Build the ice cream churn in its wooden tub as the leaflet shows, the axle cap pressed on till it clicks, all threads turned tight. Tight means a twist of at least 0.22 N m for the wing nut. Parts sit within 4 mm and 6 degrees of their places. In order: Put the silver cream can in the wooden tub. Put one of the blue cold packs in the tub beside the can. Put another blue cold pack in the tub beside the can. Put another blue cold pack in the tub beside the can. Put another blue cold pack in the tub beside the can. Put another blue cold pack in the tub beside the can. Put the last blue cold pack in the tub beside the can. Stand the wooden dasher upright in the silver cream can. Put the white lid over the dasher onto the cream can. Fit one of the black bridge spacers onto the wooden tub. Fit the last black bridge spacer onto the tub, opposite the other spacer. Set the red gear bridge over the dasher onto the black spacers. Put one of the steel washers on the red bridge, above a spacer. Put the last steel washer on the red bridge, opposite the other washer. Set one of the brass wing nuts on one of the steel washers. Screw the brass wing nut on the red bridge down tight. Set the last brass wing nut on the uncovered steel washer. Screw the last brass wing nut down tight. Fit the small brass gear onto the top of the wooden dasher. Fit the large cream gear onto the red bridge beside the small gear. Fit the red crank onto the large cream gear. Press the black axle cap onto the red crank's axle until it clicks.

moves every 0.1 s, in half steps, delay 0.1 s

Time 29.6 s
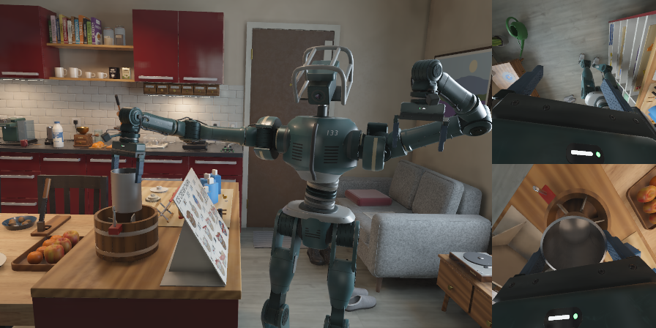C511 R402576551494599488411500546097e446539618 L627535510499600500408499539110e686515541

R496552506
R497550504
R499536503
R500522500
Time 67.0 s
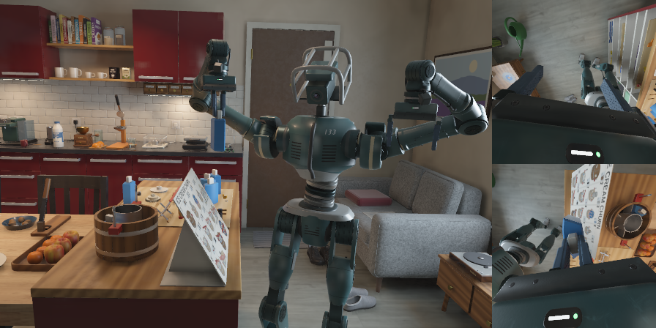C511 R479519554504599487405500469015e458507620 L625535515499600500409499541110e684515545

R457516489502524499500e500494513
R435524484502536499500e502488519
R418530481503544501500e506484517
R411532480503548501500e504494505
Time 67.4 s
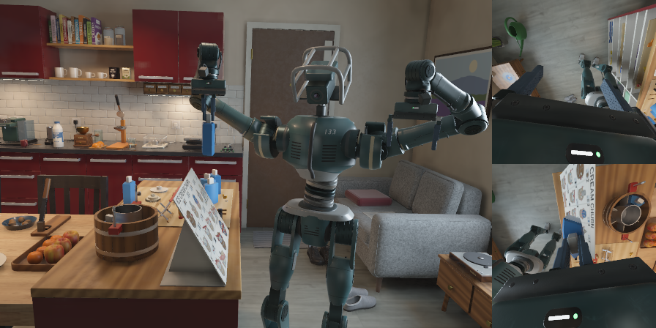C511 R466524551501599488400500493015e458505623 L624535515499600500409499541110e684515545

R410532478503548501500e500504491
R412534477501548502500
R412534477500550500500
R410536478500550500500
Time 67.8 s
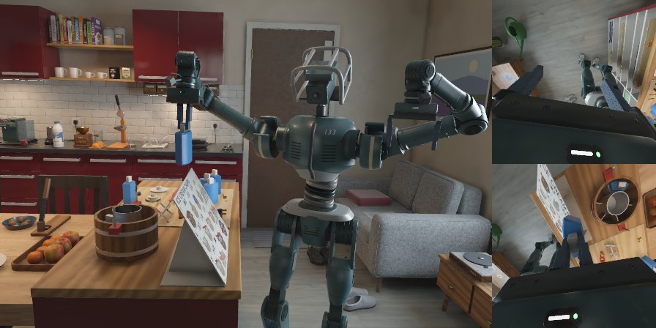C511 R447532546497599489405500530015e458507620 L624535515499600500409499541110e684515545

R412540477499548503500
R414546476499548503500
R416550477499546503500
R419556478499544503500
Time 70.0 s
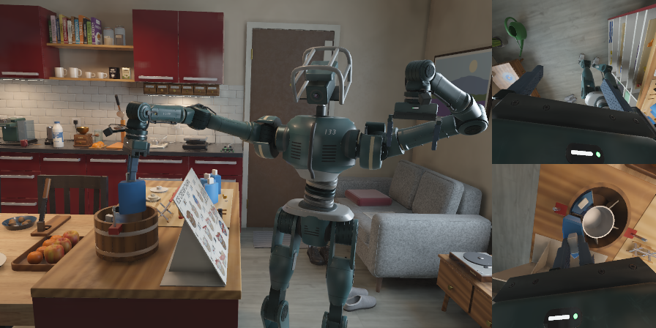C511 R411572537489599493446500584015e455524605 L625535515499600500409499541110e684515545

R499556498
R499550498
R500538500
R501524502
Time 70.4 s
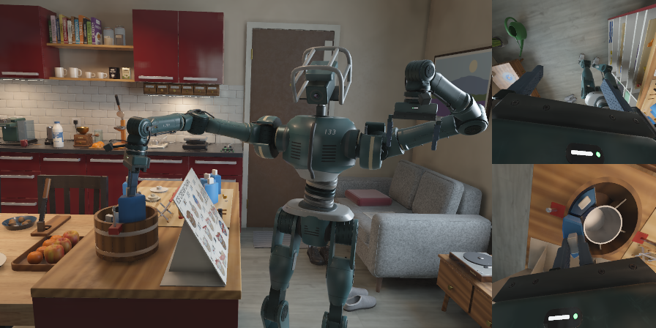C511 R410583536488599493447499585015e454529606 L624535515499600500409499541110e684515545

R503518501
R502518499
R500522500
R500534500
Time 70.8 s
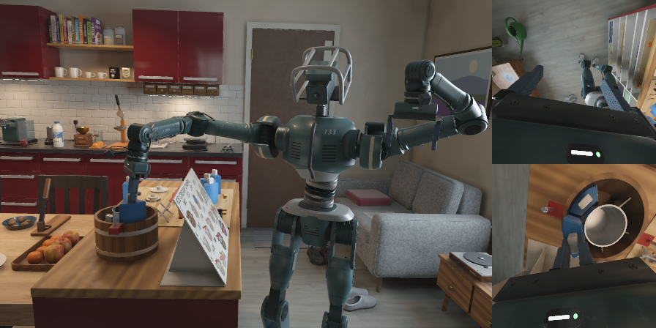C511 R411589536488599493447499585015e453531606 L625535515499600500409499541110e684515545

R501546502
R501552502
R500552500
R500546500
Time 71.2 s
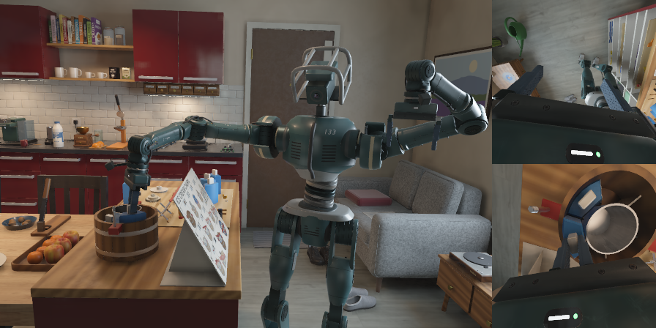C511 R411599537488599493447499585015e452535606 L624535515499600500409499541110e684515545

R502536499
R502524499
R502514499
hold
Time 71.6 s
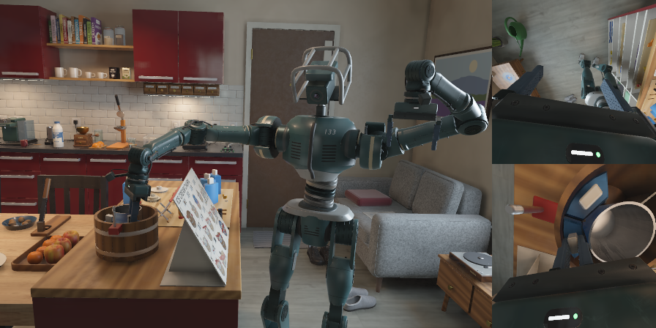C511 R411607536488599493447499585015e452539605 L625535515499600500409499541110e684515545

hold
R500502500500500500510
R500502500500500500506
hold
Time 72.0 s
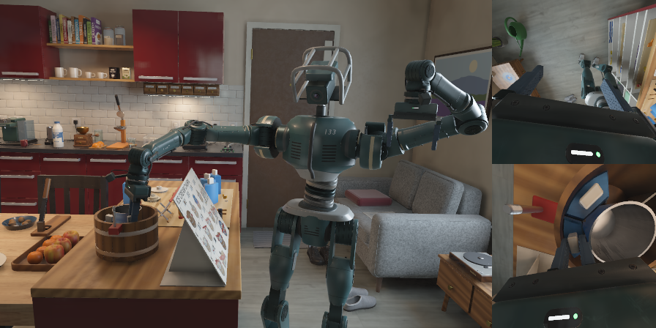C511 R411607537488599493447499585025e452539605 L625535515499600500409499541110e684515545

hold
R500500500
hold
hold
R498476501
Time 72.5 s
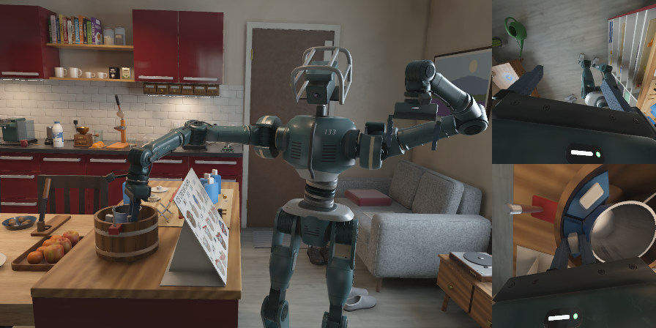C511 R411607536488599493447499585021e452539605 L625535515499600500409499541110e684515545

R499450503
R494426516500502500500
R488418536500506500500e493456536
R478426561501510502500
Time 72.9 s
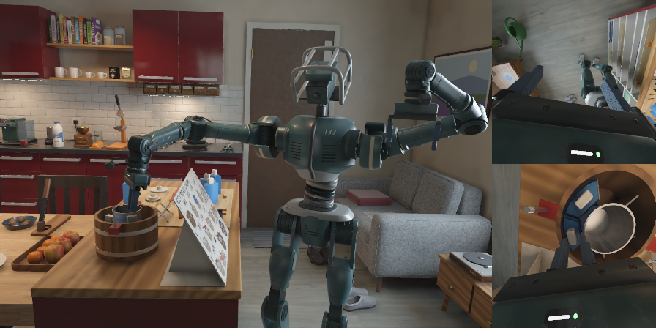C511 R409592540487599493449499586021e451532610 L625535515499600500409499541110e684515545

R470446582502512504526
R465464596500514504500
R463476601500516504500
R463486601502516504500
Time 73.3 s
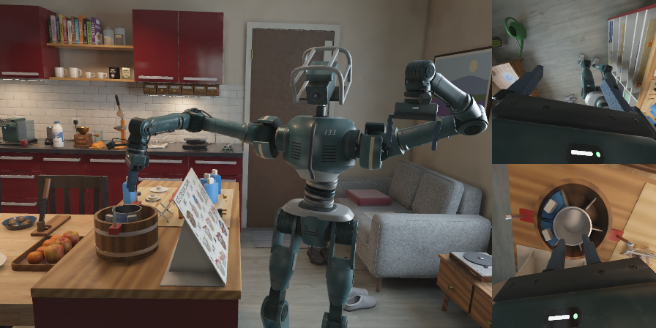C511 R402583560483598495458498591040e448529628 L625535515499600500409499541110e684515545

R463490601503514505500
R463496601501514506500
R463500601500516504500
R464502603500516504500
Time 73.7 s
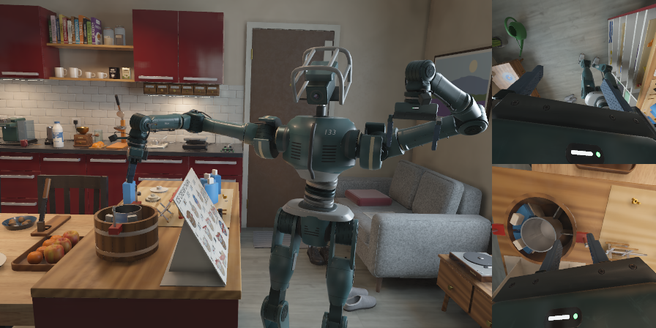C511 R395582582479598497469496595047e447534646 L625535515499600500409499541110e684515545

R463504601501516506500
R463506601501514506500
R463506601501514506500
R464508603501516506500
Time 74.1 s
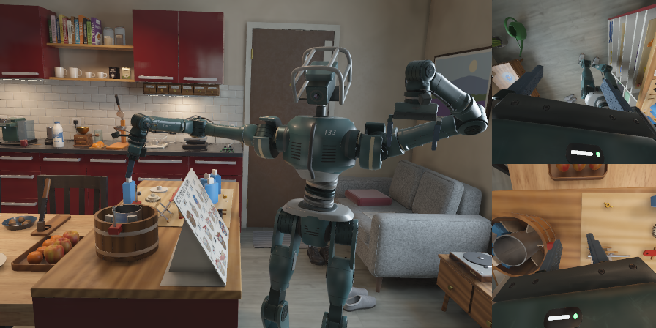C511 R388583602475597499478495597047e449540657 L625535515499600500409499541110e684515545

R462508604501516506500
R463508601498514505500
R463508601499514507500
R463508601499516507500
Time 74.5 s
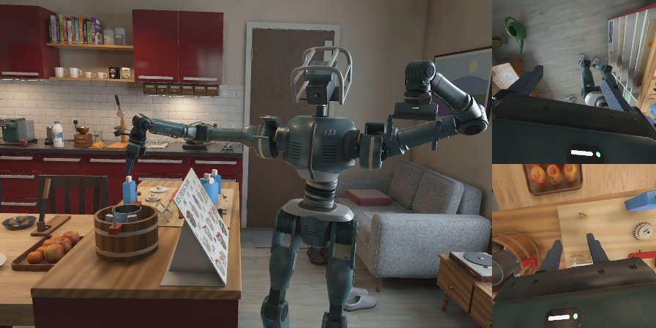C511 R379585627470595501491496600047e454550670 L625535515499600500409499541110e684515545

R463508601499516507500e515532524
R462508604499514507500e513530518
R462508604499514507500e511522515
R464508603499514507500
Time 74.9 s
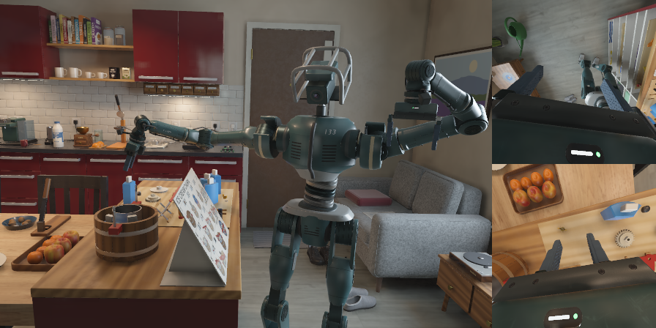C511 R372587647466594503501497600047e456555674 L625535515499600500409499541110e684515545

R463510601499514507500
R463516601499514507500
R465520596499514507500
R471528580499512507500
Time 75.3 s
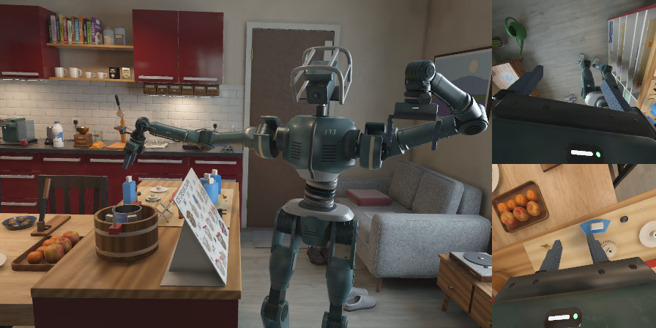C511 R363591671462592505513500599047e457556675 L625535515499600500409499541110e684515545

R476536562501510506500
R485534538
R493524514501502502500e498506496
R498512501e501510497
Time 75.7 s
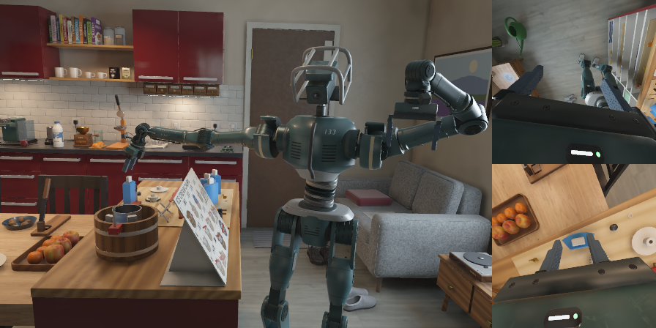C511 R360597680461592507517500598047e457555675 L625535515499600500409499541110e684515545

hold
hold
hold
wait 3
R504516505500502500500
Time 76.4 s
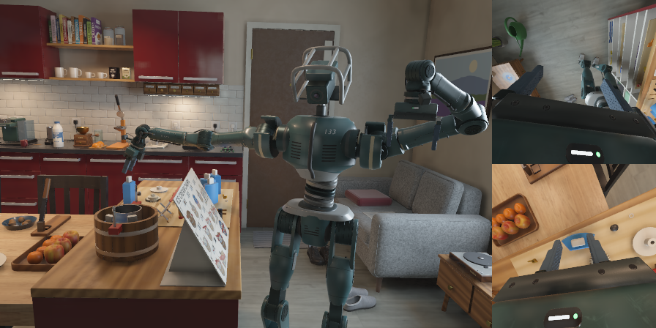C511 R360598680460591507518500598047e457556674 L625535515499600500409499541110e684515545

R508530507
R507540506
R501538502
R501534502
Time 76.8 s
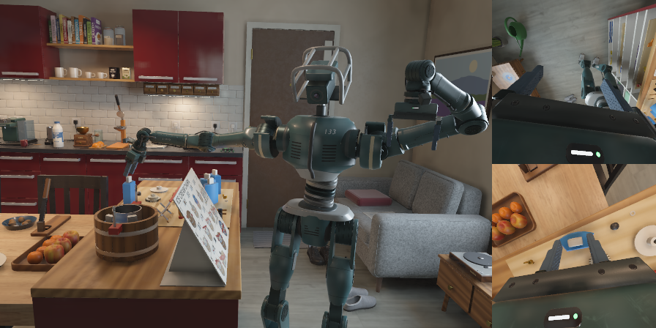C511 R361604681460591508518500598047e458559676 L625535515499600500409499541110e684515545

R500524500
R500512500
hold
hold
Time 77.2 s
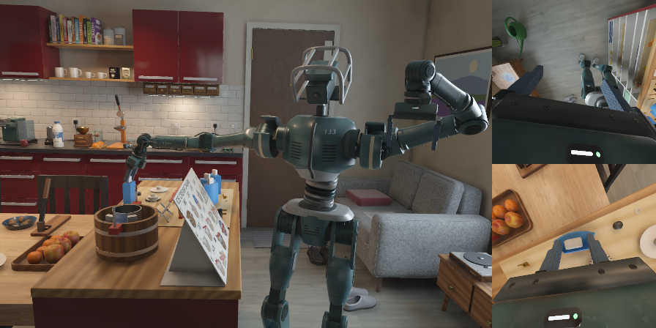C511 R361609681460591508519500598047e458560676 L625535515499600500409499541110e684515545

R500500500500500500468
hold
hold
hold
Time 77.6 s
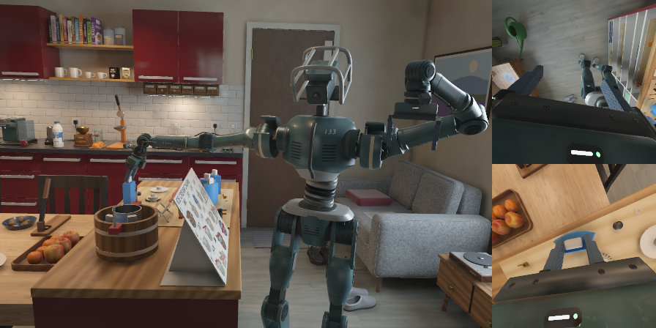C511 R361609681460591508519500598030e458560676 L625535515499600500409499541110e684515545

hold
hold
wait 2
R501476497
R501452488
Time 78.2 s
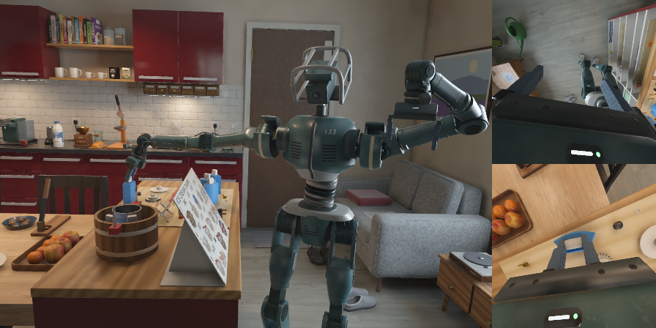C511 R361609681460592508519500598029e458560676 L625535515499600500409499541110e684515545

R506438460498498501500e502496504
R512434431e500502500
R514442412500496500500
R514454403500494500500
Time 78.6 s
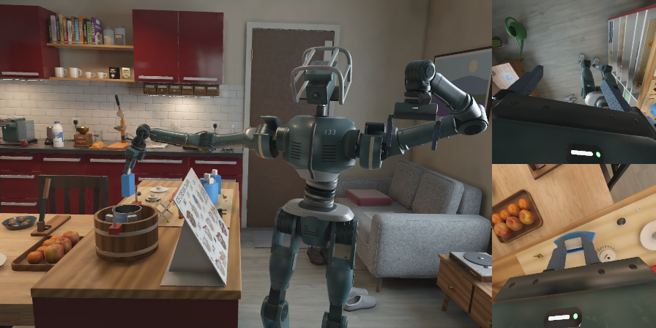C511 R363594668460591507517500599029e458558676 L625535515499600500409499541110e684515545

R517464399500494500500
R518466397500494500500
R518468397498494501500
R516470398498494501500
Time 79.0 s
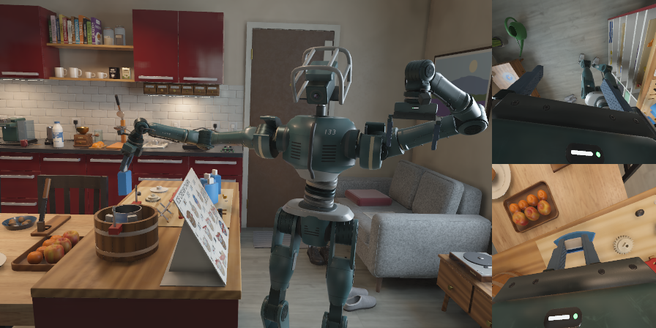C511 R366588649460591506513500599029e456555674 L624535515499600500409499541110e684515545

R516470398
R518468397500496500500
R518468397500494500500
R518468397500494500500
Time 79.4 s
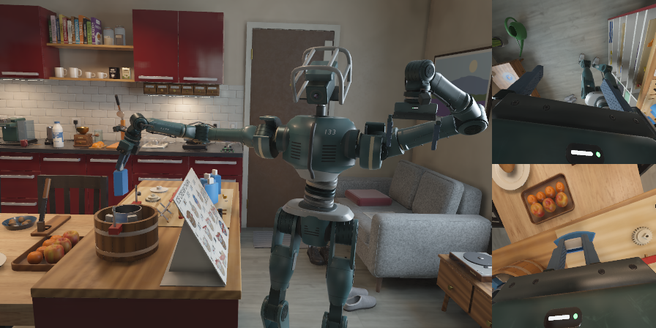C511 R370581624460591504509500600029e451546666 L624535515499600500409499541110e684515545

R516468398500494500500
R517468399500494500500e486450442
R517468399498494501500
R517466399498496501500
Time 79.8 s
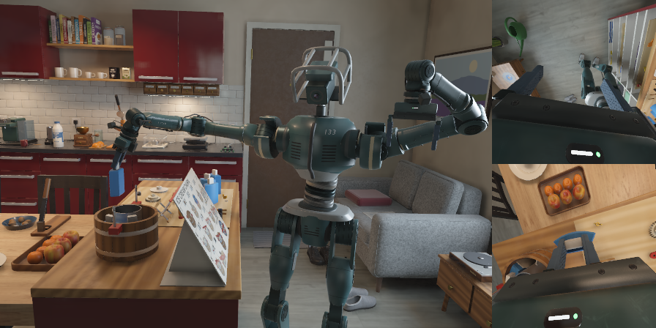C511 R373575604460591503505500600029e449538656 L624535515499600500409499541110e684515545

R519470398500494500500
R516468398500494500500
R516468398500494500500
R518470397
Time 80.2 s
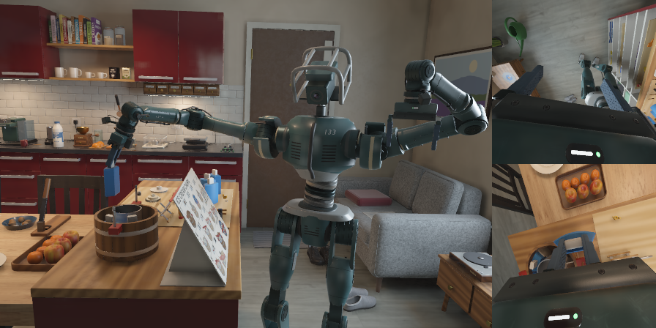C511 R377569582460592501501500600029e447529640 L624535515499600500409499541110e684515545

R518474397499496503500
R517480399499494503500
R514496412500494500500
R513510428500496500500
